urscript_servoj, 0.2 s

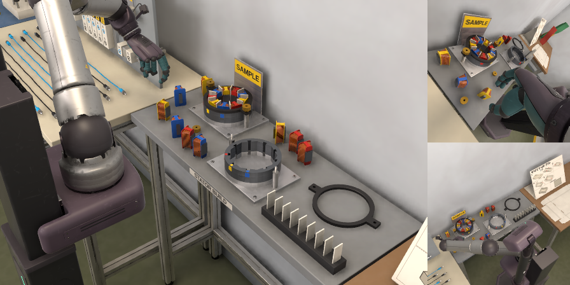R joints -76 48 -34 75 -8 79 118, 429 355 997, -1 0 -100, 39 -92 0, 48, tips 15 15 124, 24 78 125, 6 78 125, -10 40 66, -22 39 59. Torso joints 706. Base. Camera -268 -969 1806, 46 67 -58, 81 -58 -2
servoj([-1.3187, 0.8373, -0.5911, 1.3145, -0.1477, 1.3789, 2.0545])
rq_move(127)
set_thumb([0.015, 0.015, 0.124])
set_index([0.024, 0.078, 0.125])
set_middle([0.006, 0.078, 0.125])
set_ring([-0.010, 0.040, 0.066])
set_little([-0.022, 0.039, 0.059])
set_torso([0.706])
set_base([0.000, 0.000, 0.0000])

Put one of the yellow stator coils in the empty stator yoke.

servoj([-1.2965, 0.8755, -0.5929, 1.3105, -0.1229, 1.3665, 2.0924])
rq_move(125)
set_ring([-0.010, 0.041, 0.066])
set_little([-0.021, 0.039, 0.059])
set_base([0.000, 0.000, 0.0006])
